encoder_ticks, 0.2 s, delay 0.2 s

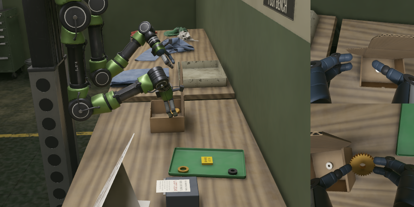R joints -9 -9 122 44 -86 103, 451 -71 131, 29 13 -95, -2 -99 -14, 44, tips 0 -31 129, 12 31 131, -12 29 130. L joints 21 -7 141 52 -109 84, 456 250 265, 58 1 -81, -1 -100 -2, 40, tips 0 29 129, 12 -28 130, -12 -28 131. Torso joints 651. Base. Camera 423 -1780 819, -3 94 -35, 100 2 -5
1942,1945,3432,2546,1075,3216,44,0,-31,129,12,31,131,-12,29,130,2292,1972,3653,2643,810,3001,40,0,29,129,12,-28,130,-12,-28,131,651,0,0,2048

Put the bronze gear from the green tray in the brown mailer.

1686,2036,3355,2471,1051,3197,29,0,-15,123,12,18,126,-12,17,125,2292,1972,3652,2644,810,3000,41,0,30,130,12,-29,130,-12,-28,131,651,0,0,2048
